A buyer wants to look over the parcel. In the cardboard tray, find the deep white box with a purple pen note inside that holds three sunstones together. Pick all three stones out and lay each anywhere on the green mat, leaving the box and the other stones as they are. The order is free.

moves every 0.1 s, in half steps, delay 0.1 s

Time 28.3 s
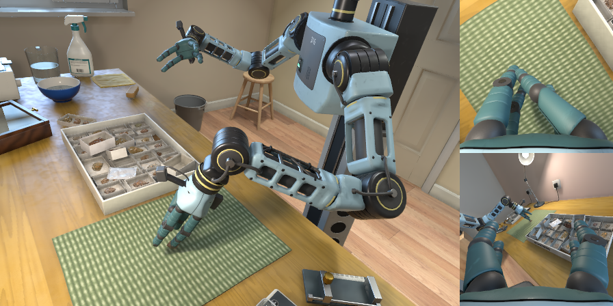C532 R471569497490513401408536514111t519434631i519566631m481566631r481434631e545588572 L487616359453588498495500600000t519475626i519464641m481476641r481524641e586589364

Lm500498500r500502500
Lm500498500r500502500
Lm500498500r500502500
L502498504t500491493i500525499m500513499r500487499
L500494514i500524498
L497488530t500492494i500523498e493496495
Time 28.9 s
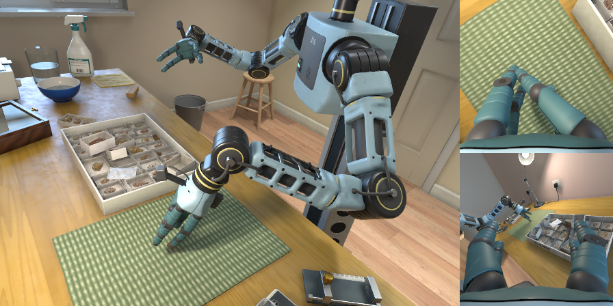C532 R471569497490513401408536514111t519434631i519566631m481566631r481434631e545588572 L487616359453588498495500600000t519476626i519465641m481478641r481522641e586589364

L494482552
L490476571t500490492i500521498m500504500r500496500
L487468593t500491492m500503500r500497500
L486464609t500491491
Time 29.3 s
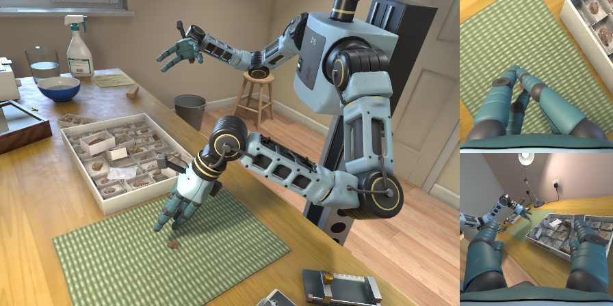C532 R471569497490513401408536514111t519434631i519566631m481566631r481434631e545588572 L486614367453588498495500600000t519476626i519466641m481488640r481512640e585589363

L484462623i500520499
L483464629500502500500t500489489i500521499
L485470629500502498500t500491491i500518499m500499500r500501500
L485480627500502496500t500492492i500519498
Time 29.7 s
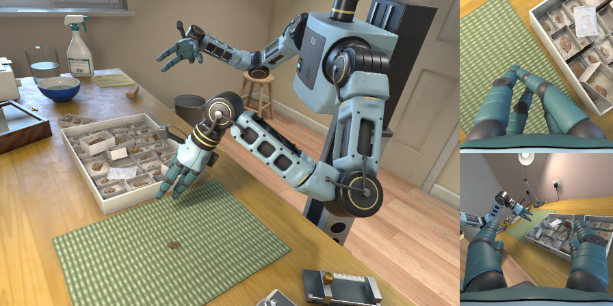C532 R471569497490513401408536514111t519434631i519566631m481566631r481434631e545588572 L483608386453588497495500600000t519477625i519466641m481489640r481511640e576590365

L488492621501502494500i500517498m500499500r500501500
L489500613501502494500i500517498m500501500r500499500
L493504598503502494500t500492493i500518497
L495506580502502496500
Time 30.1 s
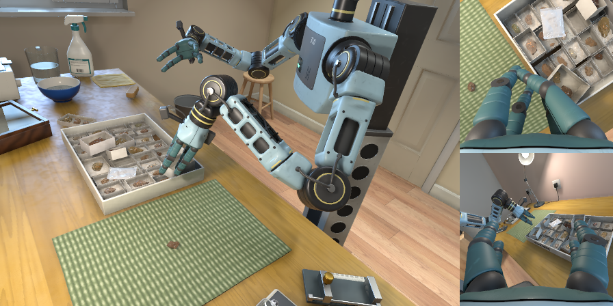C532 R471569497490513401408536514111t519434631i519566631m481566631r481434631e545588572 L481607405456590497496501600000t519478625i519468640m481489640r481511640e564593372

L495510560i500514498
L497512544t500493493i500513499m500499500r500501500
L499510526t500493493i500512500m500500499r500500499
Lt500494493m500500499r500500499
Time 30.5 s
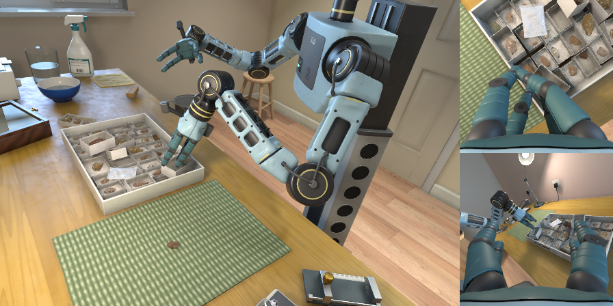C532 R471569497490513401408536514111t519434631i519566631m481566631r481434631e545588572 L480609415457590498496500600000t519478624i519468640m481490640r481510640e559596378

L502502504m500500499r500500499
Li500512499m500499500r500501500
Lm500500501r500500501
Lt500493494m500501500r500499500
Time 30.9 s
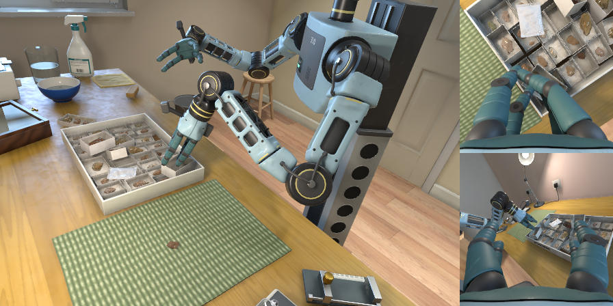C532 R471569497490513401408536514111t519434631i519566631m481566631r481434631e545588572 L480609416457590498496500600000t519479624i519469640m481490639r481510639e558596379

Lt500501500i500492499
Lt500514502i500486498
Lt500519506i500479498
Lt500533515i500478497
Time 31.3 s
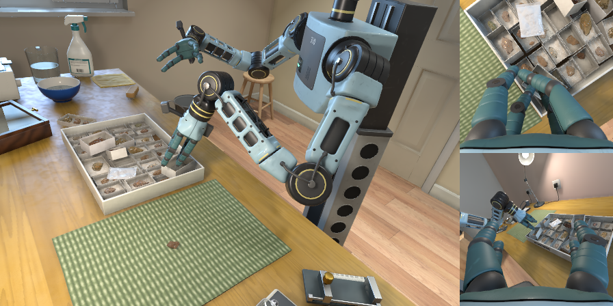C532 R471569497490513401408536514111t519434631i519566631m481566631r481434631e545588572 L480609416457590499496500600001t519481624i519464639m481491639r481509639e559596379

Lt500533512i500479495
Lt500534509i500483495
Lt500535503
Lt500535499i500492497
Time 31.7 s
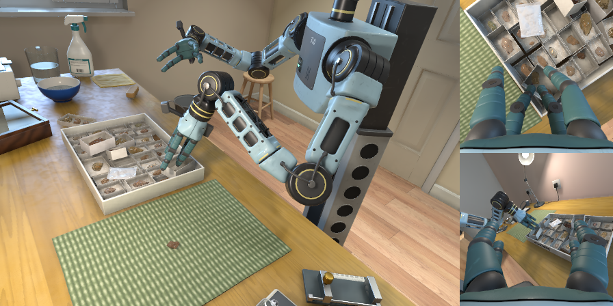C532 R471569497490513401408536514111t519434631i519566631m481566631r481434631e545588572 L480609416457590499496500600069t519524639i519438635m481491639r481509639e559596379

Lt500532495i500492496
Lt500522494i500493496
Lt500519493i500493496
Lt500517492i500493496
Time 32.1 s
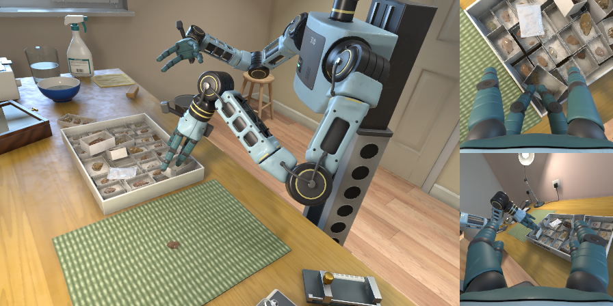C532 R471569497490513401408536514111t519434631i519566631m481566631r481434631e545588572 L480609416457590499496500600112t519560635i519430631m481491639r481509639e559596379

Lt500516491i500494496
Lt500515491i500491494
Lt500517488i500490493
L500502500t500515488i500489492e496494496
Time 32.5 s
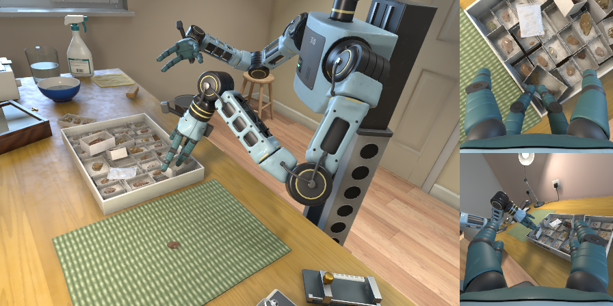C532 R471569497490513401408536514111t519434631i519566631m481566631r481434631e545588572 L480609416457590499496500600112t519577627i519424627m481491639r481509639e559596379

L496510500498500500500i500488491
L490520499i500491492
L486526498498500500500i500494495
L486528500498500500500
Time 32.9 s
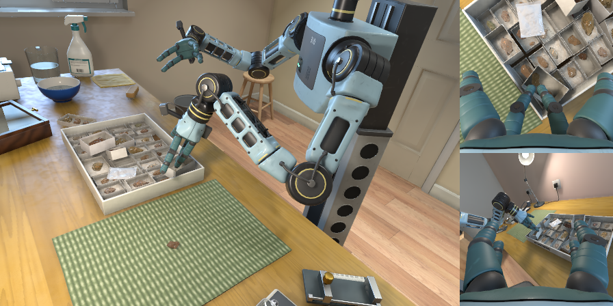C532 R471569497490513401408536514111t519434631i519566631m481566631r481434631e545588572 L479611416458591498496501600112t519592615i519410617m481491639r481509639e558596378

L488524501
L492520499
L494516497
L498512500500502500500
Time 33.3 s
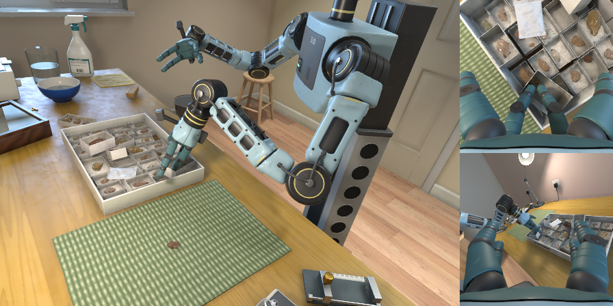C532 R471569497490513401408536514111t519434631i519566631m481566631r481434631e545588572 L476615416458591497496502600112t519592615i519408615m481491639r481509639e558596379

L500506500500508500500
L502502504500516500500
L503500506500528500500
L503500508500536500500
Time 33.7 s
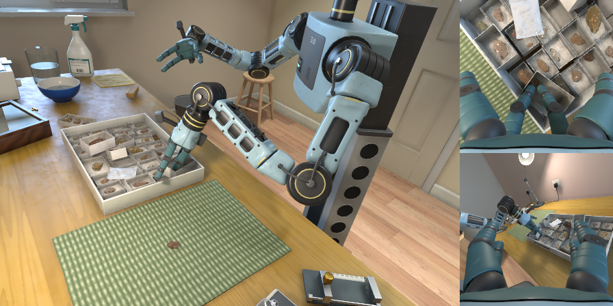C532 R471569497490513401408536514111t519434631i519566631m481566631r481434631e545588572 L476616416458591499501502600112t519592615i519408615m481491639r481509639e559596379

L505500511500544500500
L505500511500546502500
L505500511500548502500
L505500511502548502500
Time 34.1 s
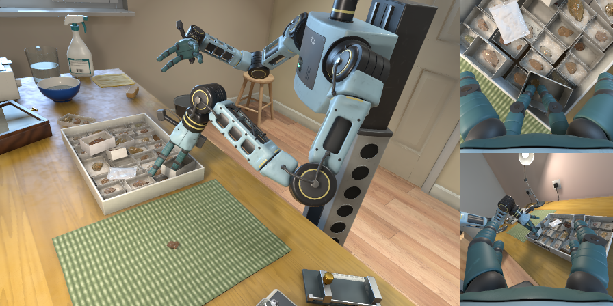C532 R471569497490513401408536514111t519434631i519566631m481566631r481434631e545588572 L476616418458591508524502597112t519592615i519408615m481491639r481509639e560595376

L503500510502546502500
L505500509502546502500
L503498508502546502500
L505498509504548502500
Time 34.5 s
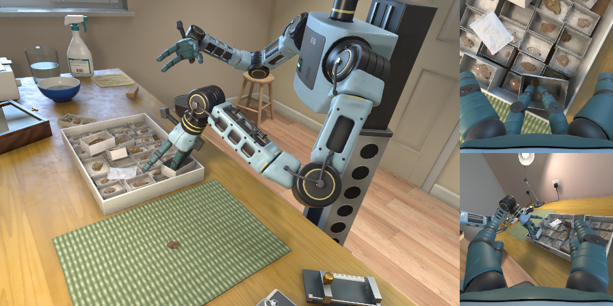C532 R471569497490513401408536514111t519434631i519566631m481566631r481434631e545588572 L477616420461590519548502588112t519592615i519408615m481491639r481509639e561593373

L503498508504548502500
L503500506504542504500
L504498504502530502500
hold
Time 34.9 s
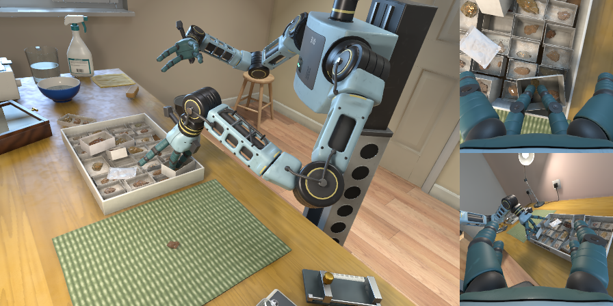C532 R471569497490513401408536514111t519434631i519566631m481566631r481434631e545588572 L477616421466589530568502573112t519592615i519408615m481491639r481509639e560591371

hold
hold
L502500500
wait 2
L500494502500496502500
L498488502502492502500
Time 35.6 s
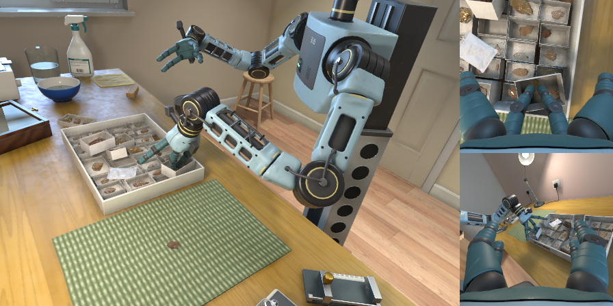C532 R471569497490513401408536514111t519434631i519566631m481566631r481434631e545588572 L478616422467589531572502570112t519592615i519408615m481491639r481509639e560590371

L498484502502486502500
L498486502502482502500
L498490502502484502500
hold
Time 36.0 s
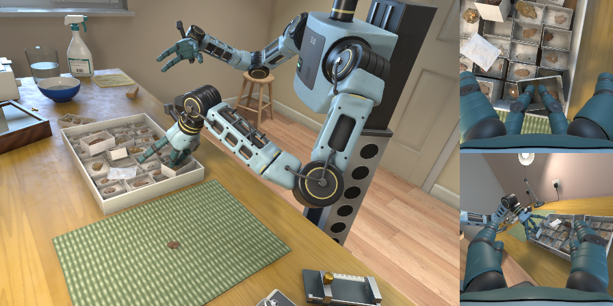C532 R471569497490513401408536514111t519434631i519566631m481566631r481434631e545588572 L477615422465589530568502573112t519592615i519408615m481491639r481509639e560591371

hold
hold
L502500500
hold
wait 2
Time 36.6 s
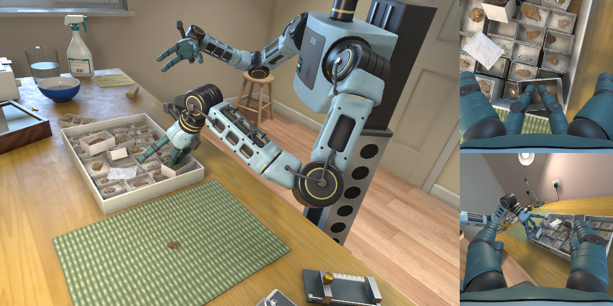C532 R471569497490513401408536514111t519434631i519566631m481566631r481434631e545588572 L477614422463588529564502577112t519592615i519408615m481491639r481509639e560591371

Lt500473518i500533520m500499501r500501501
Lt500442526i500572526
Lt500413520i500577521
Lt500402493
Lt500425480i500530500
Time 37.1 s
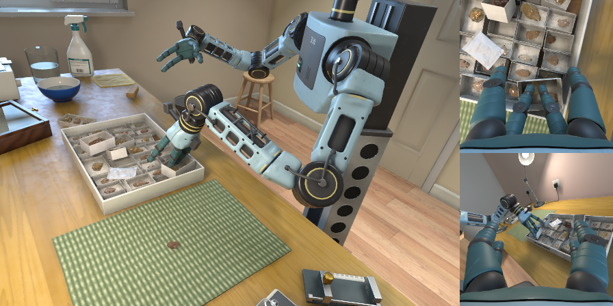C532 R471569497490513401408536514111t519434631i519566631m481566631r481434631e545588572 L477614422463588529564502577096t519557636i519445637m481490640r481510640e560591371

Lm500499500r500501500
Li500509499m500498500r500502500
Lt500484489i500511499
Li500510499
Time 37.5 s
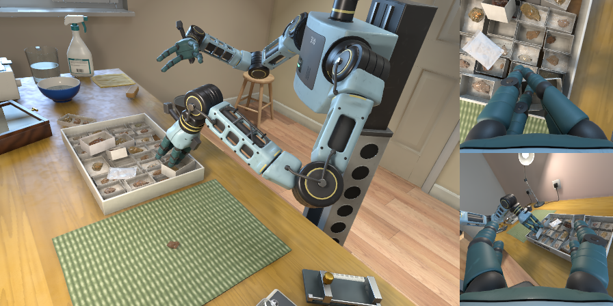C532 R471569497490513401408536514111t519434631i519566631m481566631r481434631e545588572 L477614422463588529564502577000t519484631i519473641m481490640r481510640e560591371

L502502500t500486489i500511499
L502506500t500487489i500513499
L502508500t500488489i500515499
L502506500t500487489i500514499
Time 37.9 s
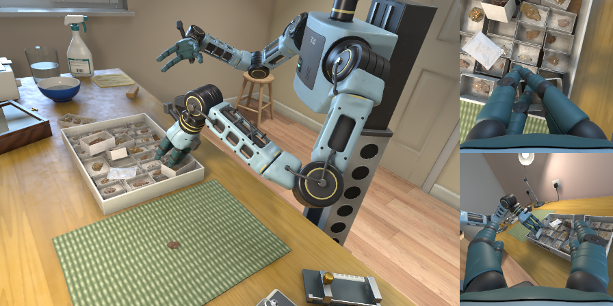C532 R471569497490513401408536514111t519434631i519566631m481566631r481434631e545588572 L477614422463588529564502577000t519481629i519471641m481488640r481512640e560591371

Lt500488489
Lt500488489
L502500500t500488488i500513500
hold
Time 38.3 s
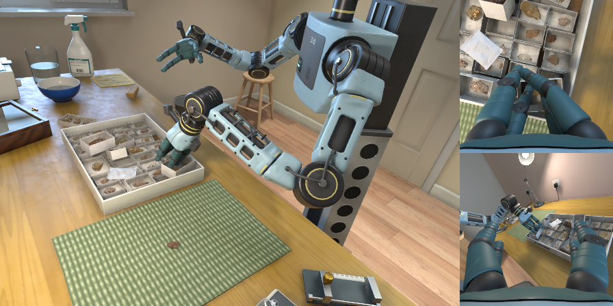C532 R471569497490513401408536514111t519434631i519566631m481566631r481434631e545588572 L477615422463588529564502577000t519482628i519472641m481488640r481512640e561591371

Li500516499
Li500513499m500499500r500501500
Lt500486490i500513499
Lt500485490
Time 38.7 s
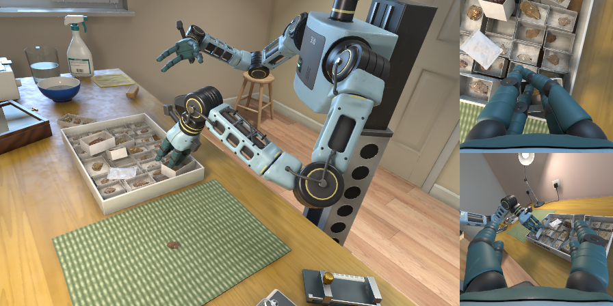C532 R471569497490513401408536514111t519434631i519566631m481566631r481434631e545588572 L477615422463588529564502577000t519483627i519472641m481488640r481512640e561591371

Li500514499m500499500r500501500
Lt500485490
Li500516499m500499500r500501500
hold
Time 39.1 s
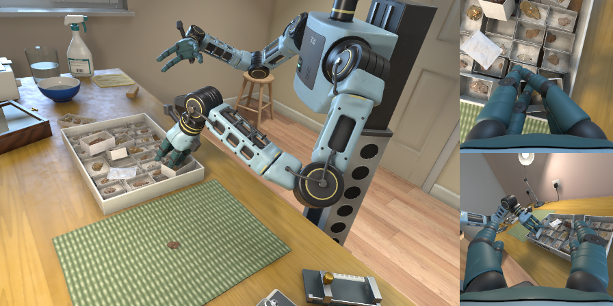C532 R471569497490513401408536514111t519434631i519566631m481566631r481434631e545588572 L477615422463588529564502577000t519481628i519470641m481487640r481512640e561591371

Lt500486490m500499500r500501500
Lm500499500r500501500
Lt500485490i500518499m500499500r500501500
Lt500485490m500499500r500501500
Lm500499500r500501500
Lm500499500r500501500
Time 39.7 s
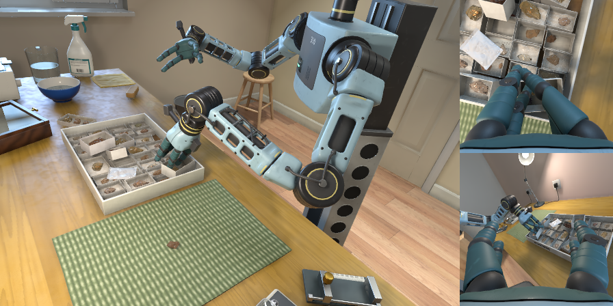C532 R471569497490513401408536514111t519434631i519566631m481566631r481434631e545588572 L477615422463588529564502577000t519480629i519469641m481486640r481514640e561591371

Lm500499500r500501500
Lm500499500r500501500
L502502500
L502506500e500496496
L502510500m500499500r500501500
L502514498
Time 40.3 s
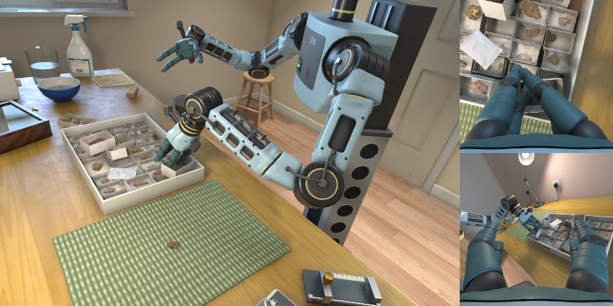C532 R471569497490513401408536514111t519434631i519566631m481566631r481434631e545588572 L477616422463588529564502577000t519480629i519469641m481485640r481515640e561591371

L502512498
hold
Lm500499500r500501500
hold
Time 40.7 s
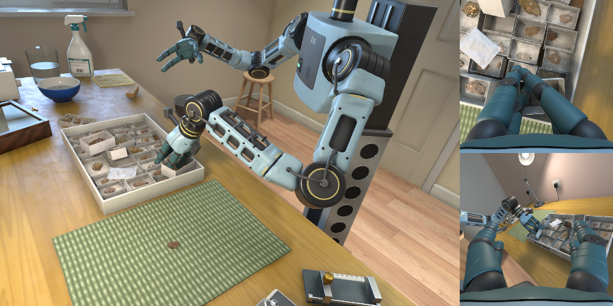C532 R471569497490513401408536514111t519434631i519566631m481566631r481434631e545588572 L477617422463588529564502577000t519480629i519469641m481484640r481516640e561591371

hold
Lt500484489i500512500m500502500r500499500
L502502500t500486489i500510500m500505500r500494500
Lt500487489r500493499
Lt500490490m500505499r500492499
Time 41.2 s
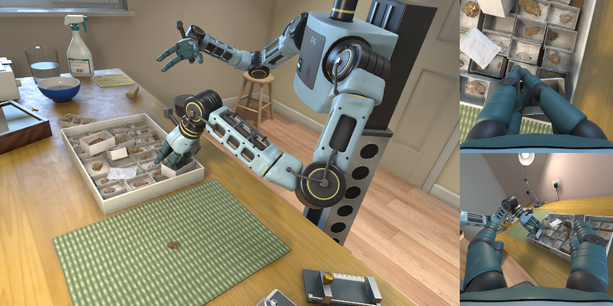C532 R471569497490513401408536514111t519434631i519566631m481566631r481434631e545588572 L477617422463588529564502577000t519479628i519468641m481485640r481515640e561591371

Lt500489489m500503499r500493499
Lt500488488i500511500m500502500r500493499
Lt500488489m500506499r500495499
Lt500488490i500510500m500506499r500496499
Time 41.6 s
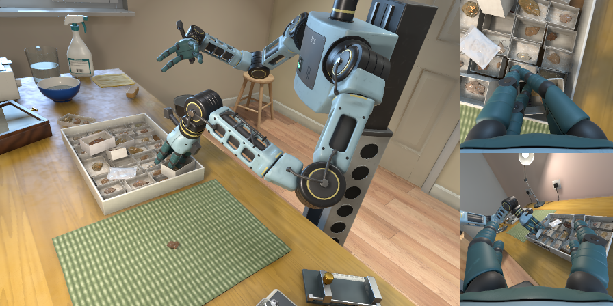C532 R471569497490513401408536514111t519434631i519566631m481566631r481434631e545588572 L477617422463588529564502577000t519480627i519468641m481485640r481513640e561591371

Lm500509498r500495499
Lt500489491i500509500m500509498
L502498500m500510498
L502492500i500508499r500495499
L502484500t500490491i500508499m500510498
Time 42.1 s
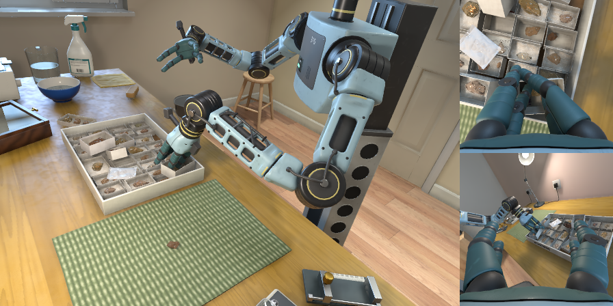C532 R471569497490513401408536514111t519434631i519566631m481566631r481434631e545588572 L477617422463588529564502577000t519480627i519468641m481486640r481512640e561591371

L502476500t500490492m500511498r500495499
L502468498i500509498
L504460498t500491493i500510498m500510497r500493498
L504456498t500492493i500511498m500511497
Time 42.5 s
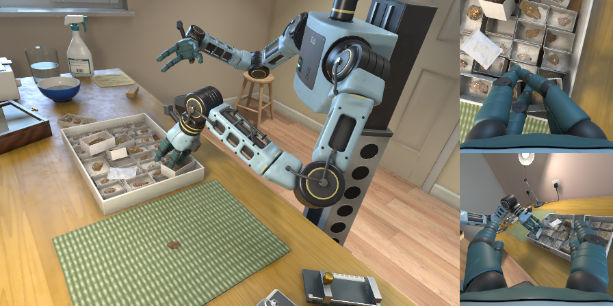C532 R471569497490513401408536514111t519434631i519566631m481566631r481434631e545588572 L477615422463588529564502577000t519479626i519468641m481488640r481515641e561591371

L504458498m500512497r500490498
L504468498m500509497r500489497
L504480498t500493493
Lt500494493i500510500m500509497r500488497
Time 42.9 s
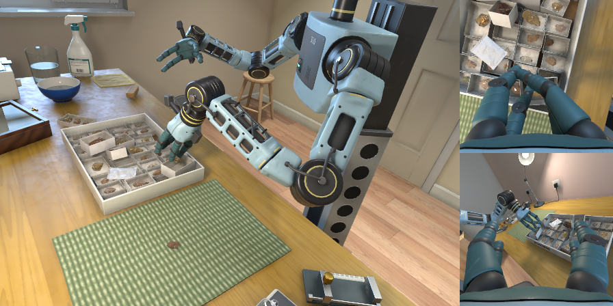C532 R471569497490513401408536514111t519434631i519566631m481566631r481434631e545588572 L477608422463588529564502577000t519478625i519469639m481490640r481516640e559589370

hold
Li500509500m500511497r500488497
Lt500494494
Li500508500r500487497
L503496492500496500500
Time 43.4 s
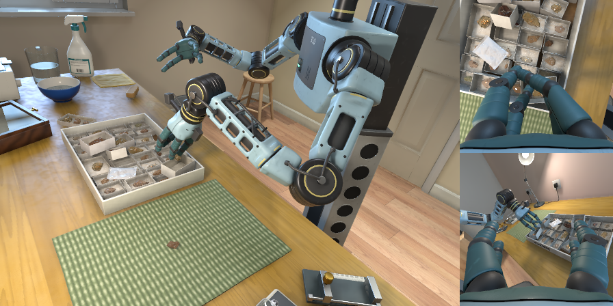C532 R471569497490513401408536514111t519434631i519566631m481566631r481434631e545588572 L477607422463588529564502577000t519479624i519470640m481488640r481514640e558589370

L508494479500494500500i500508500r500486497
L515490457500488500500
L524488434500484500500r500485496
L530490415500476500500r500484496
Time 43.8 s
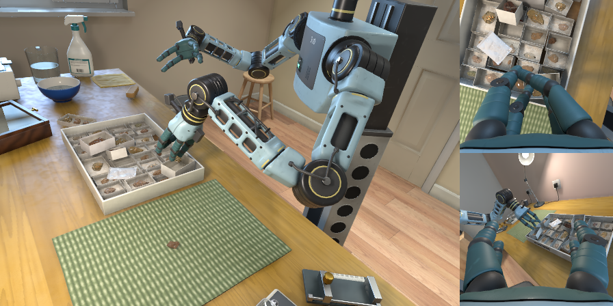C532 R471569497490513401408536514111t519434631i519566631m481566631r481434631e545588572 L478607419462588528562502579000t519480624i519470640m481488640r481514640e560588369

L536498397500472500500r500483496
L539510388500466500500i500508499m500512498
L540522380498464500500t500493495r500482495
L542530376498460500500
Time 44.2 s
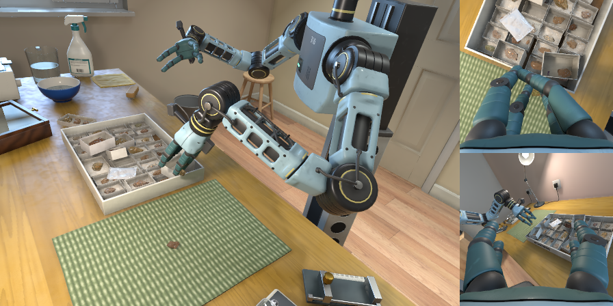C532 R471569497490513401408536514111t519434631i519566631m481566631r481434631e545588572 L484607402458588522548501588000t519480624i519470640m481486640r481511640e571586362

L543534370498460500500m500516496
L543536374498460500500t500493494r500483495
L541534386498462500500i500508500
L535530405498468500500m500516496
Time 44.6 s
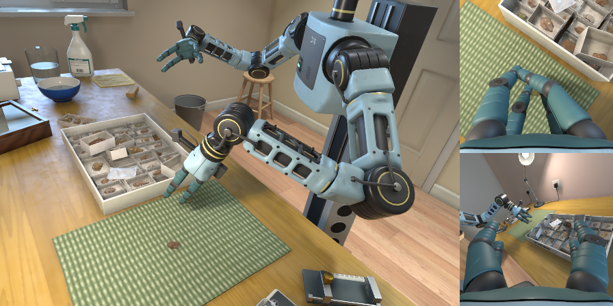C532 R471569497490513401408536514111t519434631i519566631m481566631r481434631e545588572 L489611384454588514531501595000t519479624i519470639m481486640r481511640e586584359

L529528425498476500500t500494494m500517496
L521532442498482500500
L515538457m500518495
L511540471498492498500m500519495
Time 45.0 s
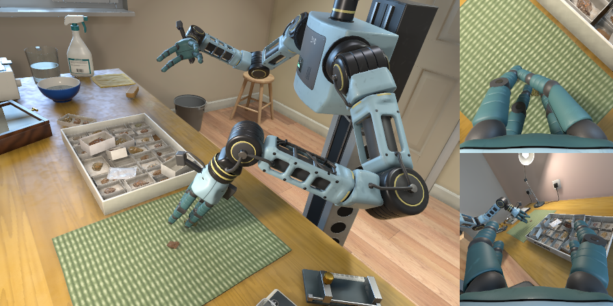C532 R471569497490513401408536514111t519434631i519566631m481566631r481434631e545588572 L494617370453588506515501599000t519480624i519470640m481485641r481510640e594585361

L508536481
L507526491t500493495m500519495
L504514496500498500500m500518495
L502506500i500508499m500519495
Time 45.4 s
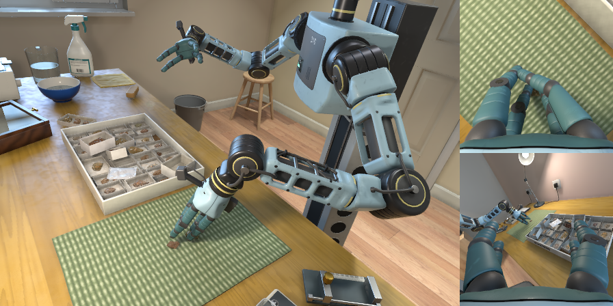C532 R471569497490513401408536514111t519434631i519566631m481566631r481434631e545588572 L495622366453588505513502599000t519480624i519470640m481486640r481511640e596586363

hold
Lm500520494
hold
Lr500482494
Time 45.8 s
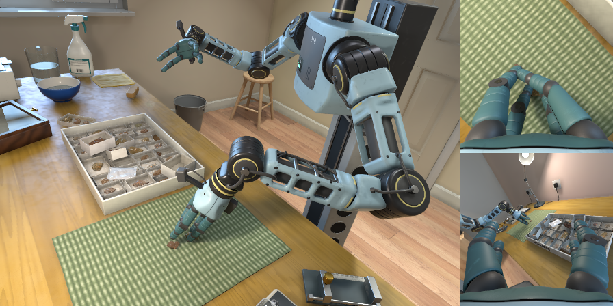C532 R471569497490513401408536514111t519434631i519566631m481566631r481434631e545588572 L495623366453588504513502599000t519479624i519470639m481486640r481511640e596586363

Lm500522493
Lt500494494i500508500
Lm500522493r500481494
Lm500522493
